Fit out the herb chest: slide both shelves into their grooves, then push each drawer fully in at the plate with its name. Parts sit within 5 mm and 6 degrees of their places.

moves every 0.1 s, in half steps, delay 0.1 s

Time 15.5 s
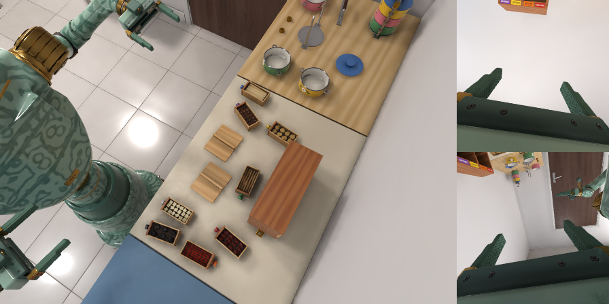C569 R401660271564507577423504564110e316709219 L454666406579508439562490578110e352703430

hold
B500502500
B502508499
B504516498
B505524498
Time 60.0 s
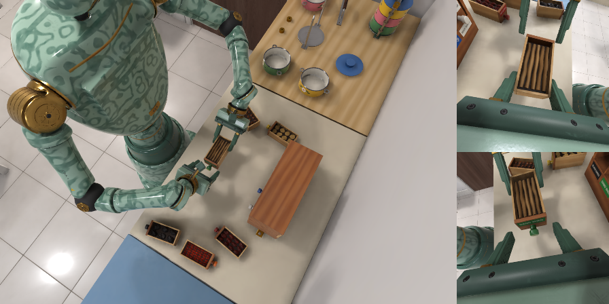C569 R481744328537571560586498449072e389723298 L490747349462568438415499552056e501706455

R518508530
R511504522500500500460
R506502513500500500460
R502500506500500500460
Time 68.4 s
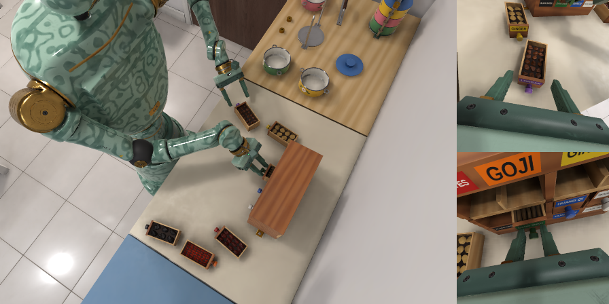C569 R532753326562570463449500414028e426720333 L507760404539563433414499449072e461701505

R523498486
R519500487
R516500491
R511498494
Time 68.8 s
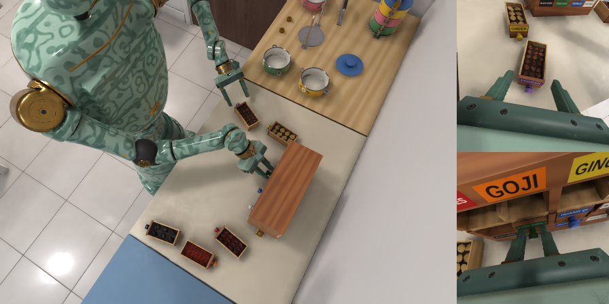C569 R536753324562570463449500414028e430717332 L507760404539563433414499449072e461701505

R507498496
R503500497
hold
hold
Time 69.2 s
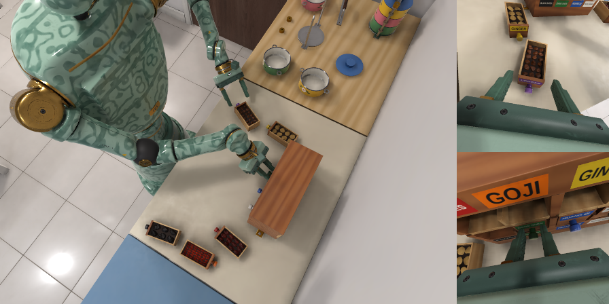C569 R537752323562570463449500414028e432715332 L507760405539563433414499449072e461701505

R485496505 L501506497
R463492510 L503512495500498500500
R429492502 L506520492
R399492487500498500540e407558480 L507528489
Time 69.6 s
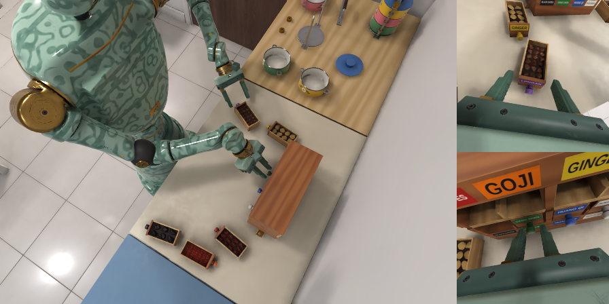C569 R532751324562570464449500414028e428718333 L508762404540563433414499448072e460703504

R382498467501494502540e391554464 L508532487
R376504450501494502536e383544457 L506532485
R378506441501494502500e381532453 L505524490
R387506445501494502500e390518454 L503514495
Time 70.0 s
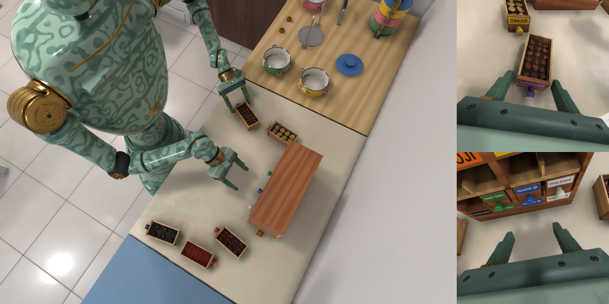C569 R507751317563570466452501412072e406729326 L509769401540563433414499448072e460707500

R428502467e429506471 L501506497e516494499
R473500488 Le535480503
R497502499 Le544474505
Le546474504
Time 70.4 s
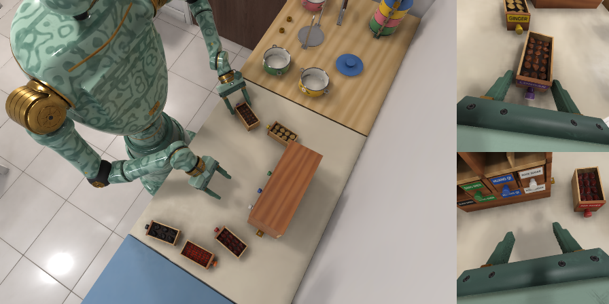C569 R495752311563571468454500411072e390732320 L510770400540563433415499448072e464707499

Le545474502
Le544474498
Le541474497
Le540474493
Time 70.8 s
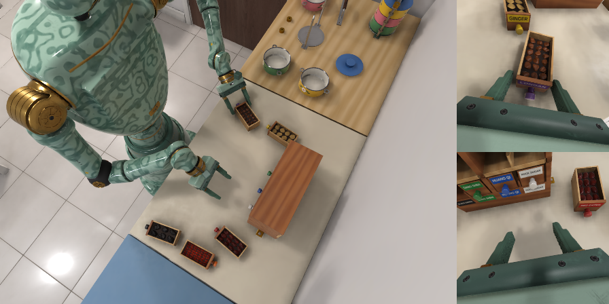C569 R495752311563571468454500411072e390732320 L510770400540563433415499448072e473701499

Le539474491
R490500495 L498500501500500500460e537476490
R448502475501498502500 L500500500500500500460e523486494
R403504454501494502500 L500500500500500500460
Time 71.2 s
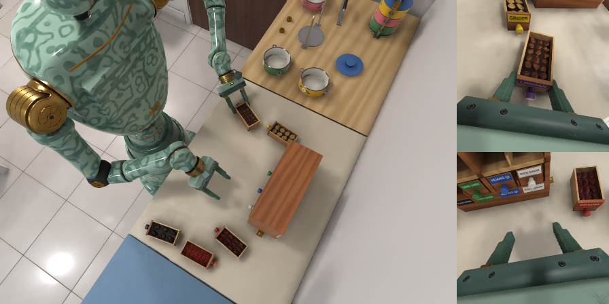C569 R493752310563571468454500411072e389732320 L510770400540562433415499448055e481696498

R379506445501492502500 L497500499500500500490
R378506443501494502500 L497498497500500500490
R378506443501494502500e366436432 L496484482500498500490
R376506442501494502500e367414430 L491468461500494500500
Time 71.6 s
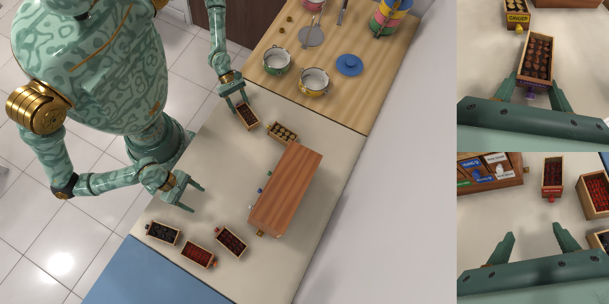C569 R468753298563572471459500409072e365727309 L510770400540563433415499448056e483696497

R375506440501494502500 L485454429499488498500
R378508443501494502500 L478450402497484497500
R381510445501494502500 L475456386497482497500
R388512448501494502500 L473464380497482497500e488592392
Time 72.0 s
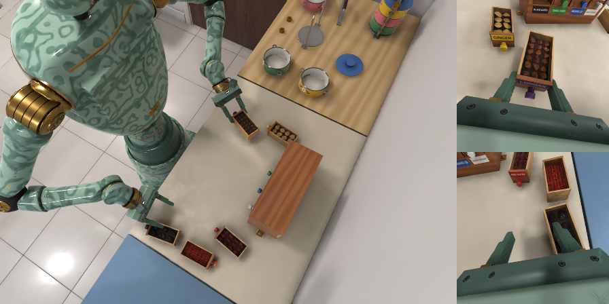C569 R442755286564573475463500407072e338705295 L506761383547562437420500440056e484703489

R415514460501494502500 L473468378497482497500e478586377
R446516476 L473472380497482497500e466576370
R473510488 L475472380497482499500e456566361
R490504495 L473472380497482497500e451550358
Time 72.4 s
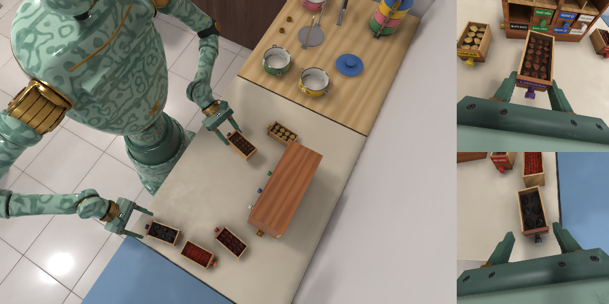C569 R426758279564574478467501406072e326685291 L501754357556560443429500430056e479722464

L471472381497482497500e449530357
L473472380497482497500e449512357
L478472381497482497500e454494359
L482474382497482497500e464476365
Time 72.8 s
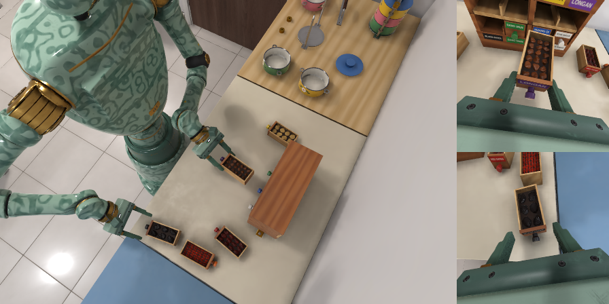C569 R425758278564574477466500406072e325685291 L495748330565558451439500421056e468729432

L492476391497486499500e480460376
L501480407497488499500e495452396
L506488441e508460436
L508494472497498499500e513476470
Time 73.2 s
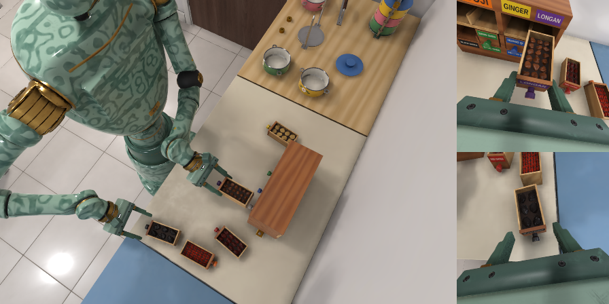C569 R425758278564574477466500406072e325685291 L494744308571556457448500414056e463722405

Le510492491
L504500501
hold
hold
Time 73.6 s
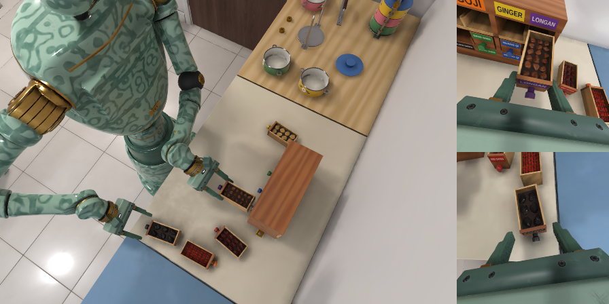C569 R426758278564574477466500406072e325685291 L495743306571556457448500414056e465718402

hold
hold
hold
L501500502
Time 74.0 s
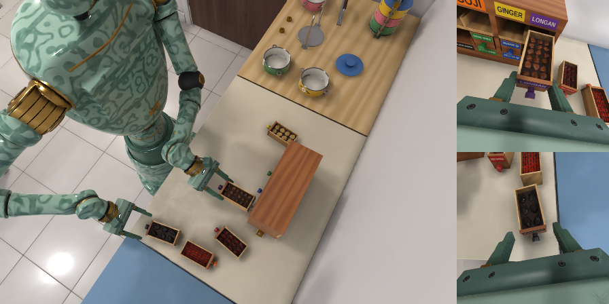C569 R425758278564574477466500406072e325685291 L495743306571556457448500414056e465718402

hold
hold
hold
L503496497501498497500
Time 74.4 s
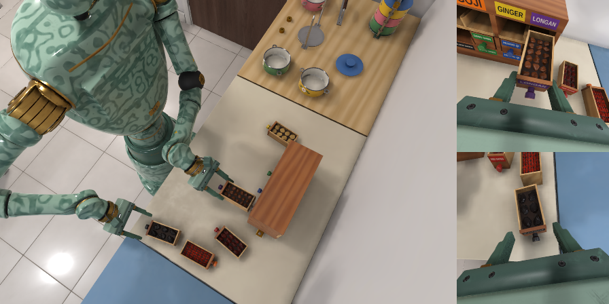C569 R426758278564574477466500406072e325685291 L495744306571556457448500414056e465719402

L509494495
L511496494
L511500494
L509500495
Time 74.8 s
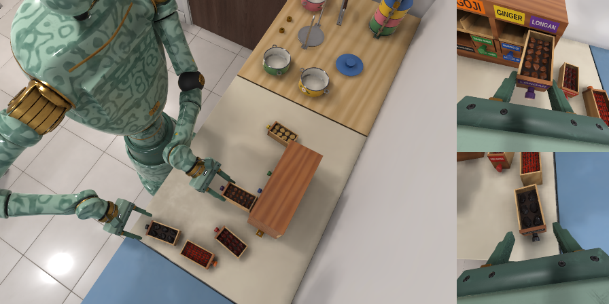C569 R426758278564574477466500406072e325685291 L497743305572556458449501414056e465717400

L507500496
L507498496501500504500
L509494495502500506500
L513490494504500507500
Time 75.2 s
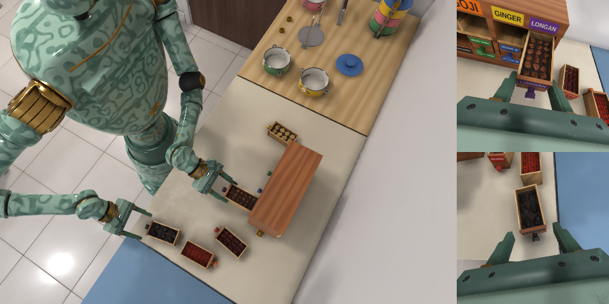C569 R425758278564574477466500406072e325685291 L499743304571557459449500414056e466716399

L516490491504500507500
L523492486504500505500
L530494484
L539494479501500502500
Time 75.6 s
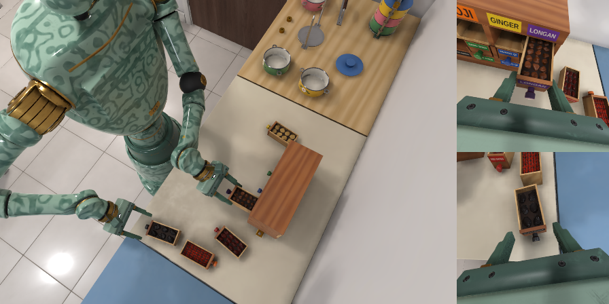C569 R425758278564574477466500406072e325685291 L503742301568562460449501414056e468713396

L544496475
L542498475
L537498479
L527498485
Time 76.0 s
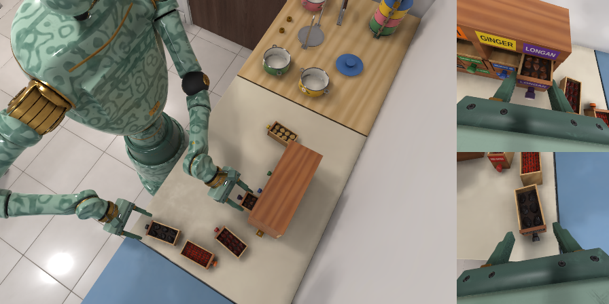C569 R426758278564574477466500406072e325685291 L512742296568562461449501414056e471707391

L516498491500500500512
L509498495
hold
hold
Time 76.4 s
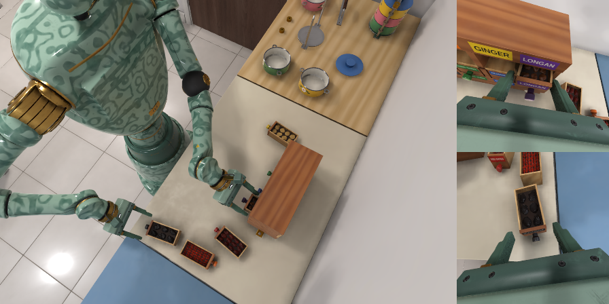C569 R425758278564574477466500406072e325685291 L516742294568562461449501414068e472703388

L496500501
L484500509e504514513
L470498518e501526521
L469500521e494526521
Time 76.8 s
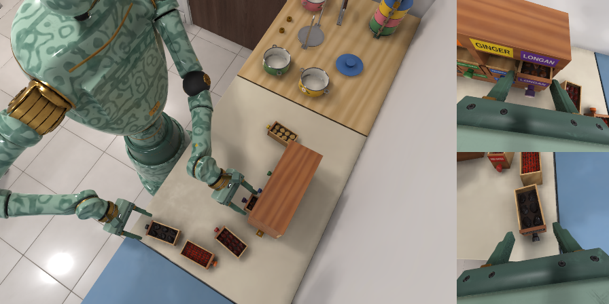C569 R425758278564574477466500406072e325685291 L513742295568562461449501414068e472704389

L476500516
L486500509
L494500502500500500460
L500500500
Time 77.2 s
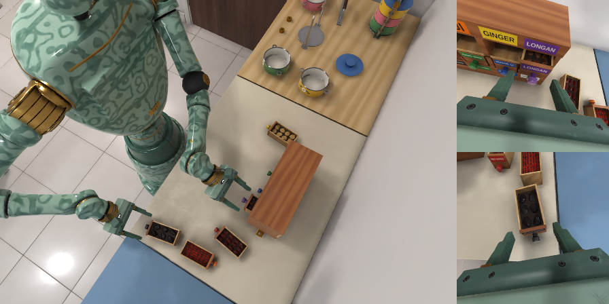C569 R425758278564574477466500406072e325685291 L509742298568562461449501414068e471708392

L502500499
L504498499
L506498498
L513498494
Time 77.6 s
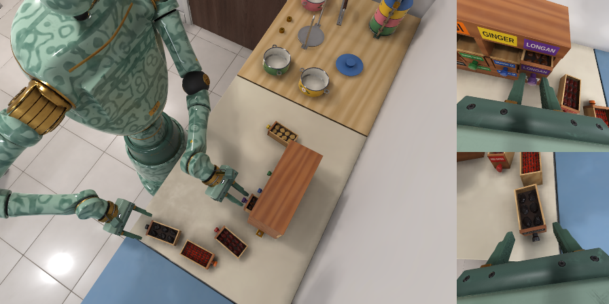C569 R425758278564574477466500406072e325685291 L509742298568562461449501414028e471708392

L518500490
L521500487
L523498486
L522498489
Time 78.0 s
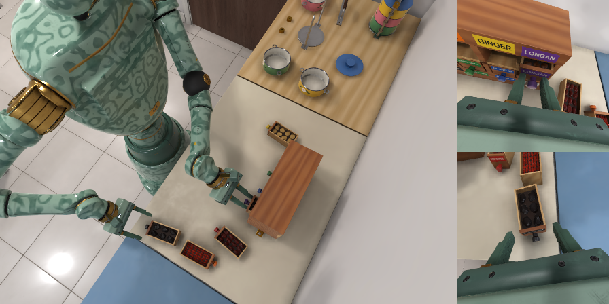C569 R425758278564574477466500406072e325685291 L513742295568562461449501414028e472705390

L518498492
L513498494
L507498496
hold
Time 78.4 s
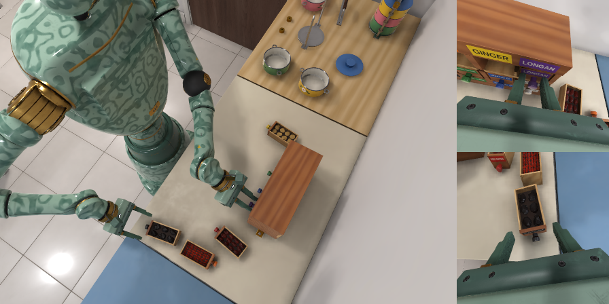C569 R425758278564574477466500406072e325685291 L517742294568562461449501414028e473701387

L502500499
hold
hold
R503506501 L492496509
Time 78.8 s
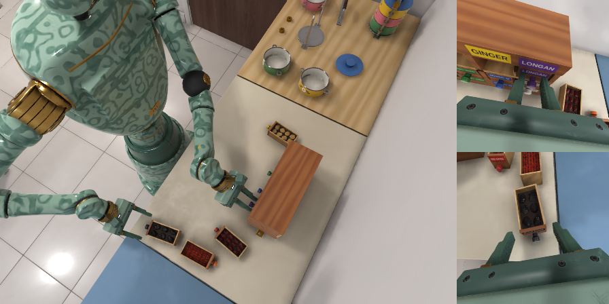C569 R425758278564574477466500406072e325685291 L517742293568562461449501414028e473701387

R506512500 L482494521
R510520499498498501500 L478496549
R512528498 L485498576501500502540e514562573
R516532497 L509506598501500502540e524562591
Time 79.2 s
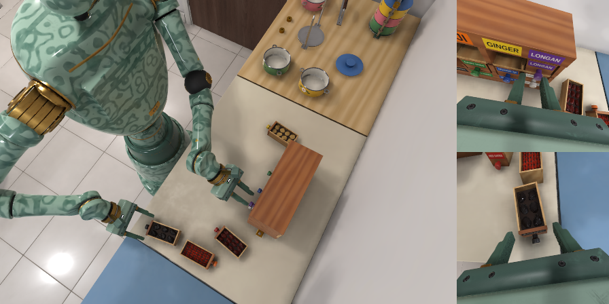C569 R427762278564574477467500406072e327688291 L513741300567563461449501414028e473707393

R516532497 L532512610501500504539e529554600
R511524496 L543518617e531544606
R506514498 L541516606503498503500e526530599
R502506499e510492484 L526510567
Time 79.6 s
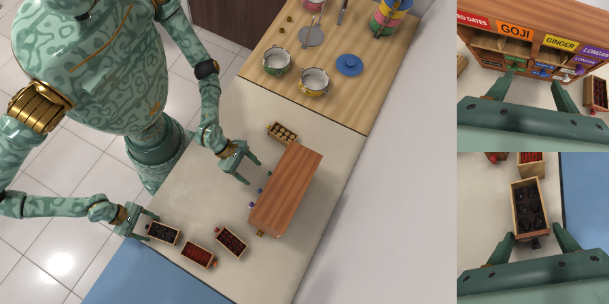C569 R430768277564574477467499406072e330694292 L519744324566565461449500414071e479719414

Re515478470 L510502524
Re516472465 L501500504500500500500
R500500500501500502460e514480472 L508504516
R501500502500500500460e508490485 L524510561501500502500
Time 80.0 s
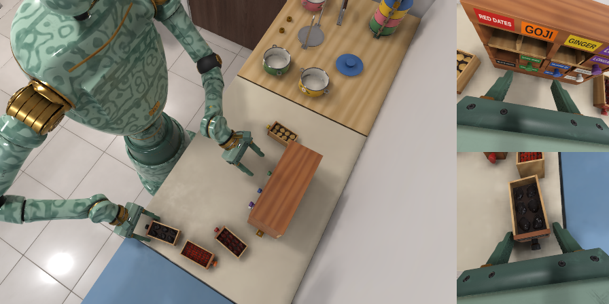C569 R430768277564574477467499406067e333691287 L522744329565565461449500414071e481721422

R501500502500500500490e503496495 L539514601501500504500
R501500502500500500490e501498497 L544516616501500504500
R504496505500500500490e502502499 L544516614501500504500
R515484514e504506501 L544516614503500503500
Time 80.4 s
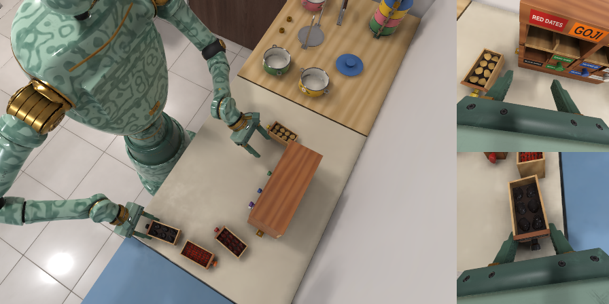C569 R430768277564574477467499406056e334689285 L530748350563567462449500414071e484722439

R537472530499502498500 L544516614503500503500
R561464551499504498500 L546516615501500504500
R579466567499506498500 L545516611501500504500
R588476576499506496500 L542516608503500503500
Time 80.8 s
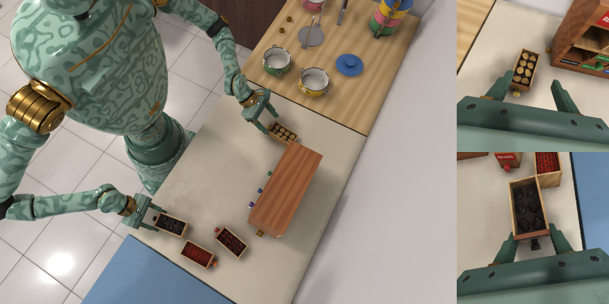C569 R440763285563573475465499407056e336695287 L539752375561569463449499414071e488717463

R591486579499504496500 L534512592503500503500e509452577
R594490581499504496500 L526508567
R594490581499506496500 L516506541
R592492581499506496500e595574578
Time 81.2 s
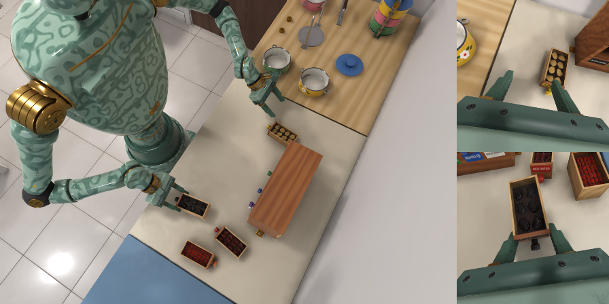C569 R460760302564572472461499408056e351718300 L546754392560571464449500414071e489707479

R591492579499506498500e598558575 L501500504
R591490579501504497500e599544577
R590490582501504496500e598530579 L500498500501500502500
R590490580499506496500e596518576
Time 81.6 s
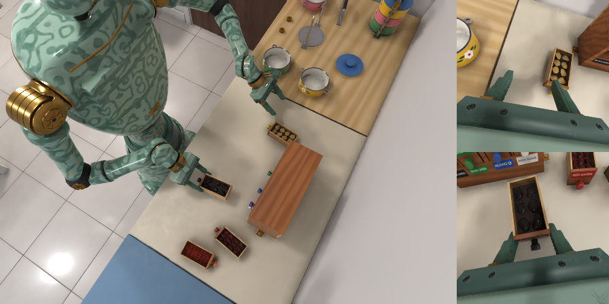C569 R480758319564571469457500410056e372732318 L546755394560571464449500414071e489706481

R592490581499506496500e598508575
R590492580499506498500e597496569
R591492578499504498500e596486561
R595492576501504496500e606472535
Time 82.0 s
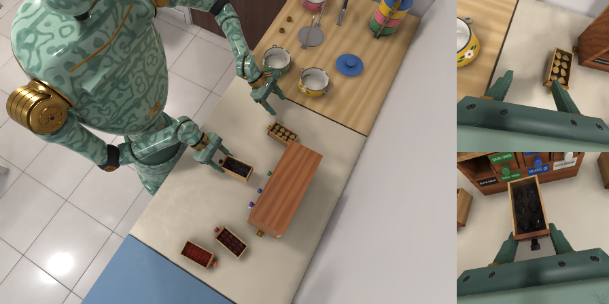C569 R500757337563570465452499412056e394734334 L546754394560572464449499414071e489706481

R594494568501504496500e613460505
R586496552501504497500e610450489
R570498534e591452489
R540498514502502499500e554468491
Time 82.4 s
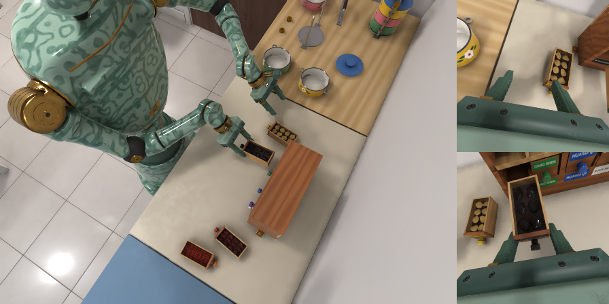C569 R519755350563568463449500414056e418725339 L546754394560572464449499414071e489706481

R518500503e526484489
hold
hold
hold
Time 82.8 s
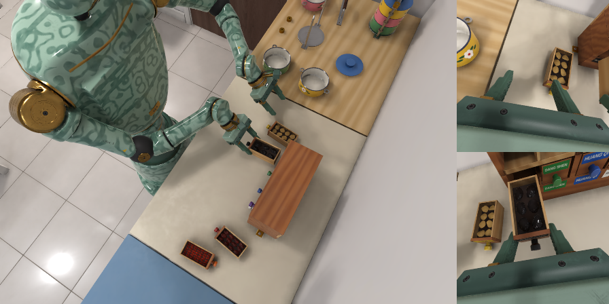C569 R523755351563568463449500414056e425721337 L546754394559572464449499414071e489706481

hold
hold
hold
L497500499
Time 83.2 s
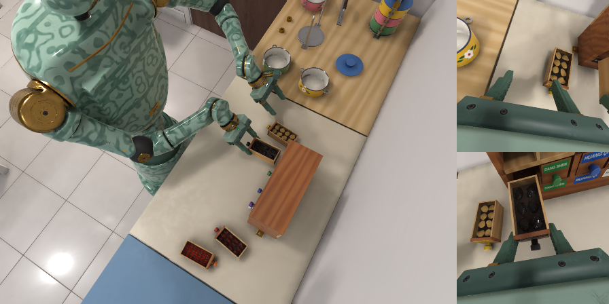C569 R523755351563568463449500414056e425721337 L546754394560572464449499414071e489706481

R499500498
hold
hold
hold
